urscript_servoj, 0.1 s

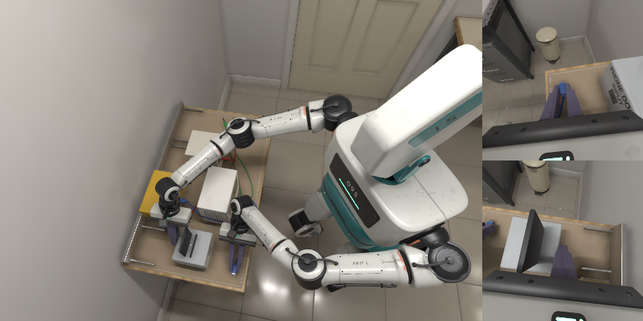R joints 75 22 -72 46 -95 68 -37, 683 -158 72, 24 34 -91, 83 -55 1, 0. L joints 77 -17 -110 56 -122 99 135, 513 1 20, 37 54 -75, 83 -56 1, 16. Torso joints 326. Camera 507 182 1142, -14 -45 -88, -93 38 -4
servoj([1.3048, 0.3880, -1.2521, 0.8111, -1.6545, 1.1937, -0.6479]) # right
rq_move(255) # right
servoj([1.3422, -0.3024, -1.9123, 0.9844, -2.1250, 1.7281, 2.3634]) # left
rq_move(224) # left
set_torso([0.326])

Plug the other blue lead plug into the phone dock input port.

servoj([1.3042, 0.3874, -1.2521, 0.8157, -1.6501, 1.1997, -0.6471]) # right
servoj([1.3754, -0.2868, -1.8913, 1.0248, -2.1100, 1.7559, 2.3654]) # left
rq_move(237) # left
